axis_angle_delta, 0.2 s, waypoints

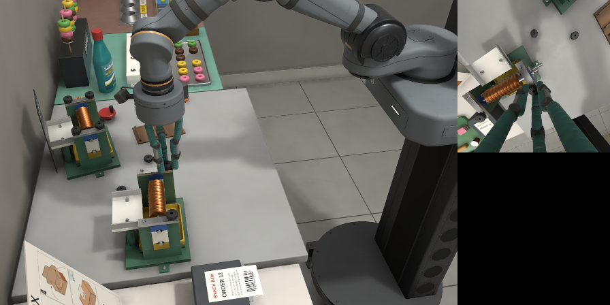R 663 69 142, 0 0 -100, 23 -97 0, 22. Base. Camera 648 866 821, -12 -76 -64, -99 16 0

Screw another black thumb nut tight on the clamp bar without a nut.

position: -0.1 0.0 0.1; rotation: 0.01 0.01 -1.00 1.0; gripper: 1.8
